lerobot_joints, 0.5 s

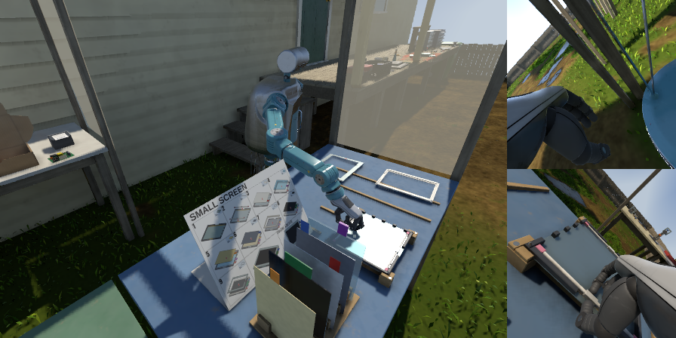R joints 59 73 -50 46 87 -46 -10, 493 -718 878, -1 -2 -100, 92 -39 0, 6, tips 19 31 107, 19 60 107, 7 45 63. L joints -29 35 -41 81 -90 -26 121, 90 255 504, 0 0 -100, -98 21 0, 40, tips 15 -19 125, 21 -75 125, 4 -75 126. Torso joints 269. Base. Camera 433 -1486 1552, -32 81 -50, 94 34 -4
{"right_j1.pos": 58.5, "right_j2.pos": 73.4, "right_j3.pos": -50.3, "right_j4.pos": 46.3, "right_j5.pos": 86.8, "right_j6.pos": -46.3, "right_j7.pos": -10.1, "right_grip.pos": 6, "right_thumb_x.pos": 18.7, "right_thumb_y.pos": 31.1, "right_thumb_z.pos": 106.5, "right_index_x.pos": 19.3, "right_index_y.pos": 59.9, "right_index_z.pos": 107.1, "right_middle_x.pos": 6.6, "right_middle_y.pos": 44.5, "right_middle_z.pos": 63.1, "left_j1.pos": -29.3, "left_j2.pos": 34.9, "left_j3.pos": -41.4, "left_j4.pos": 80.8, "left_j5.pos": -90.3, "left_j6.pos": -26.2, "left_j7.pos": 121.4, "left_grip.pos": 42, "left_thumb_x.pos": 15.2, "left_thumb_y.pos": -19.1, "left_thumb_z.pos": 124.6, "left_index_x.pos": 21.0, "left_index_y.pos": -74.5, "left_index_z.pos": 124.9, "left_middle_x.pos": 4.2, "left_middle_y.pos": -74.5, "left_middle_z.pos": 125.5, "t1.pos": 269.4, "forward.pos": 0.0, "left.pos": 0.0, "turn_left.pos": 0.0}

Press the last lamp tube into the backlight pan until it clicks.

{"right_j1.pos": 59.2, "right_j2.pos": 75.0, "right_j3.pos": -50.1, "right_j4.pos": 48.8, "right_j5.pos": 85.9, "right_j6.pos": -47.7, "right_j7.pos": -8.4, "right_grip.pos": 6, "right_thumb_x.pos": 18.7, "right_thumb_y.pos": 31.2, "right_thumb_z.pos": 106.6, "right_index_x.pos": 18.7, "right_index_y.pos": 61.7, "right_index_z.pos": 107.2, "right_middle_x.pos": 6.6, "right_middle_y.pos": 43.9, "right_middle_z.pos": 69.9, "left_j1.pos": -29.3, "left_j2.pos": 34.8, "left_j3.pos": -41.4, "left_j4.pos": 80.8, "left_j5.pos": -90.2, "left_j6.pos": -26.2, "left_j7.pos": 121.3, "left_grip.pos": 42, "left_thumb_x.pos": 15.4, "left_thumb_y.pos": -18.9, "left_thumb_z.pos": 123.8, "left_index_x.pos": 21.0, "left_index_y.pos": -74.3, "left_index_z.pos": 124.8, "left_middle_x.pos": 4.2, "left_middle_y.pos": -75.0, "left_middle_z.pos": 125.0, "t1.pos": 269.4, "forward.pos": 0.1, "left.pos": -0.1, "turn_left.pos": 0.0}
